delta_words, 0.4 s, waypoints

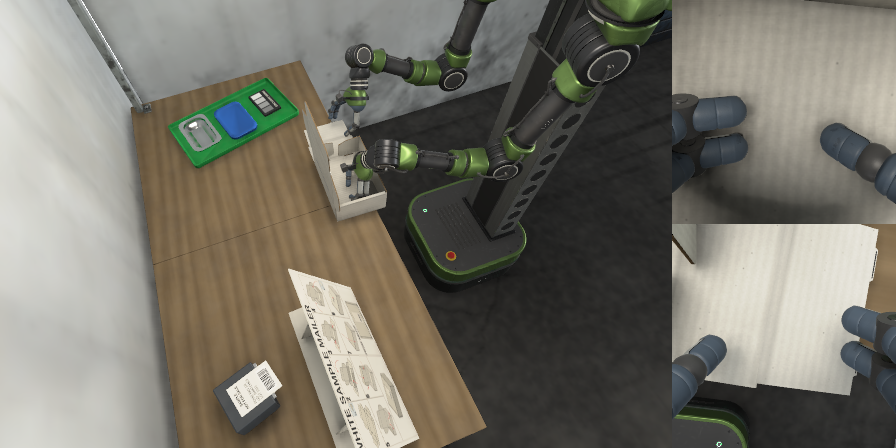R -36 1051 1048, -48 86 -14, -55 -17 82, 69, tips 0 -44 146, 12 42 146, -12 42 146. L -7 1106 788, -38 90 -22, -34 8 94, 38, tips 0 28 129, 12 -28 131, -12 -27 131. Base. Camera 1114, -4 86 52, 100 5 0

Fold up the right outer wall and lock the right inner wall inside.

R right 30 down 10 away 78 tipaway 5 ccw 13 tipleft 19 open 4t500499500i500502500m500502500 L right 2 down 11 tipnear 1 tipright 1 open 9t500509505i500500500m500499501 B500500500
